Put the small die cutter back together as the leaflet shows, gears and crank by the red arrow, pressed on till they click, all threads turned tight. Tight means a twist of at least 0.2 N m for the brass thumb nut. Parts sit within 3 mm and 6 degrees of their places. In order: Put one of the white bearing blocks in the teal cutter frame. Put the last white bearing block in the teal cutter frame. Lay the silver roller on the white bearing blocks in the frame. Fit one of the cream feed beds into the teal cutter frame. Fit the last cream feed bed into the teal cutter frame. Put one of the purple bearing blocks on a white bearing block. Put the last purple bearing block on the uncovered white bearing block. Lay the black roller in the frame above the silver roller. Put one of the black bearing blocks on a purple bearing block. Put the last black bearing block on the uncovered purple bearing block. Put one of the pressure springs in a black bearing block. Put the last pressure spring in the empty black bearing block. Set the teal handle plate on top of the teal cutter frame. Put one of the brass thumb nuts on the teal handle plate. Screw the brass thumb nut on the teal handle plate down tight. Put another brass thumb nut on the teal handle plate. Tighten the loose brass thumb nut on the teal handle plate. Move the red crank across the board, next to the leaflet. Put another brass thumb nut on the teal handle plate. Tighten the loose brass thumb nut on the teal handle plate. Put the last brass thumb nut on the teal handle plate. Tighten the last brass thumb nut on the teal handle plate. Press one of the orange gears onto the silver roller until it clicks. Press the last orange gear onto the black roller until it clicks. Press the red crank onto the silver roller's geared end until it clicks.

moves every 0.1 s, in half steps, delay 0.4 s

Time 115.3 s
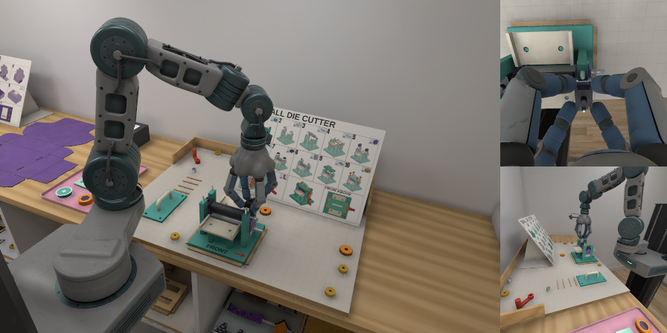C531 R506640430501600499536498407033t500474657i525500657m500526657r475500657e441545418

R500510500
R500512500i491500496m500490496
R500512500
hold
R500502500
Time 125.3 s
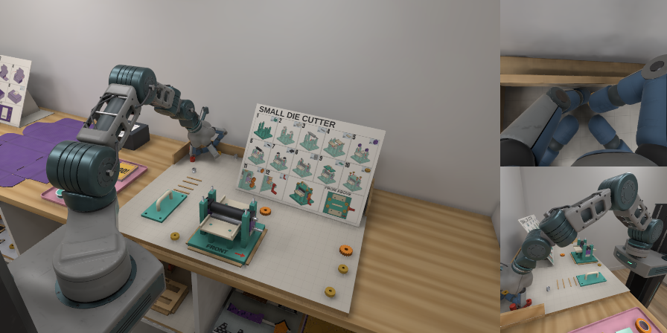C531 R471674556538582543549522415003t500499658i521500625m500521625r479500625e427581471

R501506492t500503499
Rt500502499
R499506496
Rt500503498
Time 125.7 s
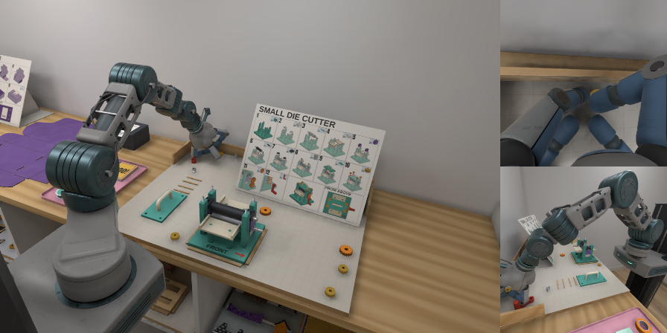C531 R472673553538582543548522415004t500498659i521500625m500521625r480500624e428579470

hold
Rt500502498r499500501
Rt500502498
hold
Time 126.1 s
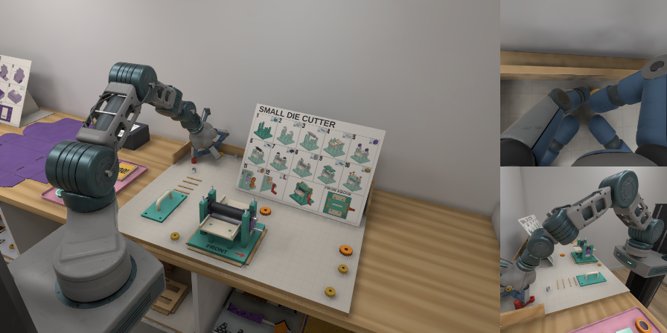C531 R472673553538582543548522415003t500499659i521500625m500521625r480500624e428579470

R500496497
R499484498e491494491
R502470499t500499501
R503466498
